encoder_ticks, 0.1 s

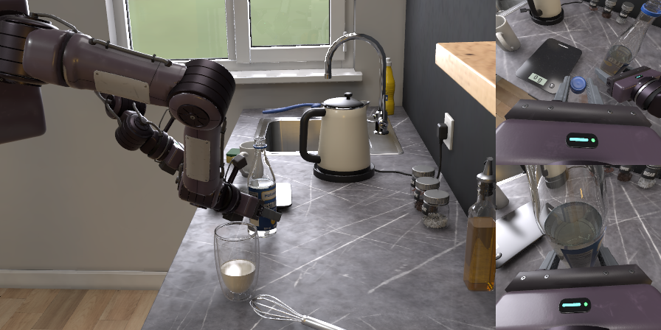R joints 72 50 -131 98 27 -43 -86, 570 -226 51, 85 6 -52, 7 -100 0, 65. L joints 76 14 -110 102 -26 -63 -54, 507 -97 136, 76 -27 -59, -34 -94 0, 30. Torso joints 892. Camera -280 -1250 621, 59 74 -32, 78 -63 -4
2872,2618,557,3166,2355,1563,1067,65,2915,2208,792,3207,1753,1331,1432,30,892

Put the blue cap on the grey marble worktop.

2873,2620,559,3168,2348,1563,1070,55,2932,2154,642,3139,1913,1377,1414,0,892
